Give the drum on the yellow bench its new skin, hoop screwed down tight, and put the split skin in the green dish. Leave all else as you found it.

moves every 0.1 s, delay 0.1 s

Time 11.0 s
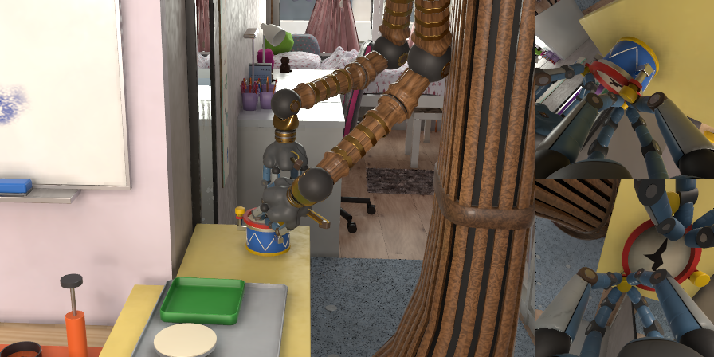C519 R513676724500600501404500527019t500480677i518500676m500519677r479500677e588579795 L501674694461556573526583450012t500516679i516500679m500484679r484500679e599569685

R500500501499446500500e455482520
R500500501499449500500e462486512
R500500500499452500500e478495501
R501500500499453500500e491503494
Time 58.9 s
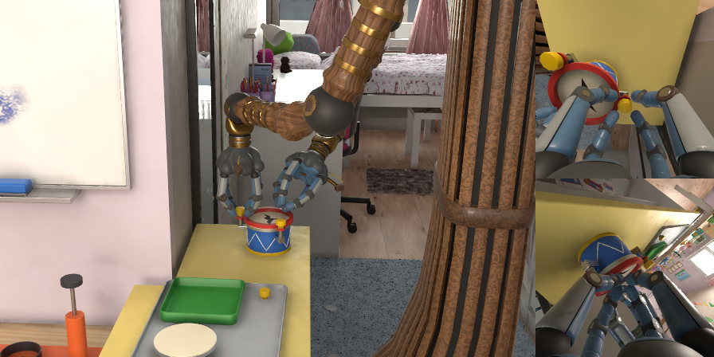C519 R513675716450556434466417456011t500485679i516500678m500515679r484500678e593559819 L482676711500600499417499445039t500529679i530500679m500471679r470500679e532585626

L501501501500553499500e489497481
L501501501500554499500t500496500i495500500m500504500r505500500
L500501501500554500500t500490500i490500500m500510500r510500500
L500502501500545500500t500497499i495500498m500505498r505500498
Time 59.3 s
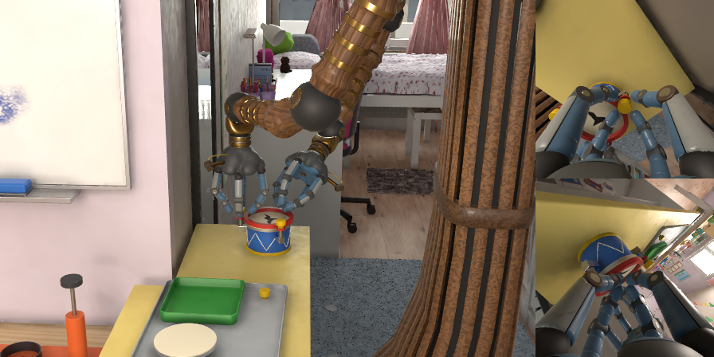C519 R513675716450556434466417456011t500485679i516500678m500515679r484500678e593559819 L482676711500600500403500523035t500527679i528500679m500472679r472500679e524581623

L501502501500524499500t500499500i498500500m500502500r502500500
Lt500497500i496500500m500504500r504500500
L500501501500500500500t500493498i492500497m500508497r509500497
L500501501t500499500i499500500m500501500r501500500
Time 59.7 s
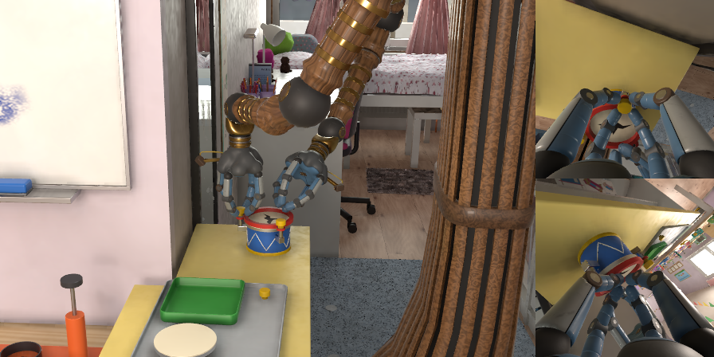C519 R513675716450556434466417456011t500485679i516500678m500515679r484500678e593559819 L482676711500600500415500553025t500522679i523500679m500478679r478500679e521580622

Rt500494502 Lt500498499i496500498m500504498r504500498
L500501501500491500500t500491495i486500493m500514493r513500493
L500501501500470500500t500484492i477500487m500523487r523500487
L500500502500452500500t500483490i475500485m500525485r525500485
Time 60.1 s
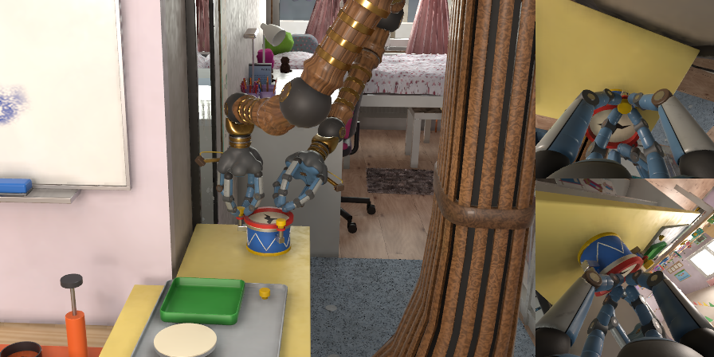C519 R513675716450556434466417456012t500484678i516500678m500515679r484500678e593559819 L482676711500600500409500542021t500521678i520500678m500480678r480500678e524581623

L500500502499446500500
Rt500495503 L500500501499446500500
L500501501500447501500
L500501501500448501500m500525485
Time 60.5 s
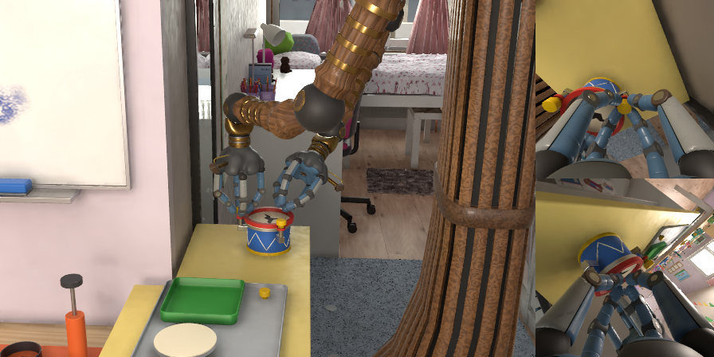C519 R513675716450556434466417456012t500484678i516500678m500515679r484500678e593559819 L482676711501600500407501464020t500520678i520500678m500480678r481500678e532585626

L501501501499448500500
L501501502499448500500
L501501502500449500500e517506497
L501500501500450500500
